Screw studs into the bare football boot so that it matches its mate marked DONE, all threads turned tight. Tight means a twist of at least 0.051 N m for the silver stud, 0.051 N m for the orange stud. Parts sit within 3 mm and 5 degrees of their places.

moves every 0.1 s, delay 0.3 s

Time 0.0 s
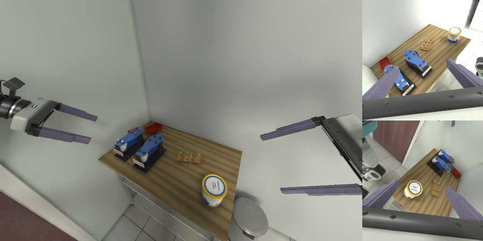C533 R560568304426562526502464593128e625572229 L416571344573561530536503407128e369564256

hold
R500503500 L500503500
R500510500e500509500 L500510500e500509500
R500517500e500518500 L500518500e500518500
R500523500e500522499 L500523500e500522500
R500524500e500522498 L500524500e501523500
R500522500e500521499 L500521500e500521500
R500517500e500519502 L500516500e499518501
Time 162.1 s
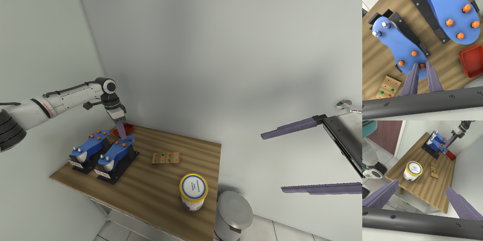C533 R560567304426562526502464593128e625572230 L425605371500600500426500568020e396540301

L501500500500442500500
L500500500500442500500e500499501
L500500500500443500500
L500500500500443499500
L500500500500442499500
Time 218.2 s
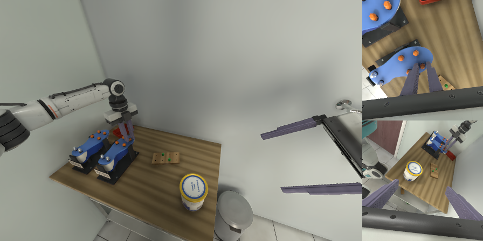C533 R560567304426562526502464593128e625572230 L434606367500600500551500586020e397540302

L500500500499467500500
hold
L500500500500499500500
hold
hold
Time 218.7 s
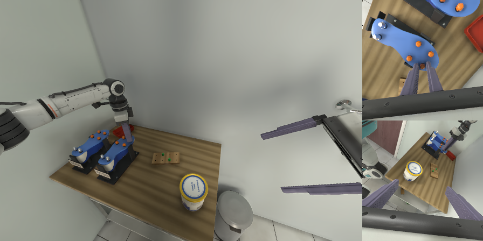C533 R560567304426562526502464593128e625572230 L434606368500600500461500592020e398540302

L500500500500500500489
hold
hold
hold
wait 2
L500500500500503500497
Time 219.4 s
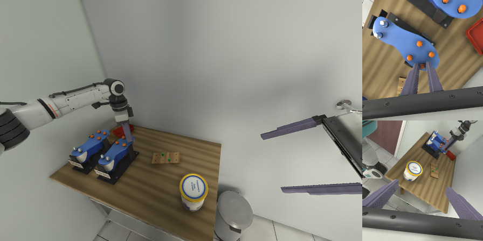C533 R560567304426562526502464593128e625572230 L434606368500600500460500592013e398540302

L500500500500519500497
L500500500500537500497
L500500500500546500497
L500500500500548500505
L500500500500549500500e500498501
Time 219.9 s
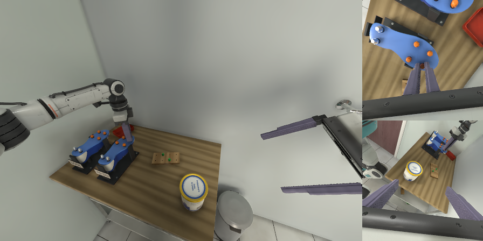C533 R560567304426562526502464593128e625572230 L434606368500600500480500598012e398540302

L500500500500548500500
L500500500500543500500
L500500500500537500500
L500500500500529500500
L500500500500522500500
